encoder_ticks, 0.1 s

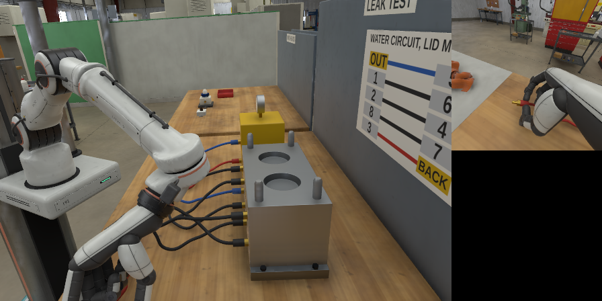R joints 12 51 64 -74 96 129, 709 -332 32, 28 -39 -88, -82 -58 0, 0, tips 23 50 155, 32 78 156, 9 62 97, -14 57 87, -30 57 79. Torso joints 486. Base. Camera 1045 -530 464, -45 81 -38, 88 47 -6
2181,2626,2776,1201,3136,3510,0,23,50,155,32,78,156,9,62,97,-14,57,87,-30,57,79,486,0,0,2048

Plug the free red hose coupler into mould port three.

2162,2534,2874,1216,3076,3472,0,27,64,147,28,67,149,9,62,93,-14,58,83,-30,58,76,486,0,0,2048
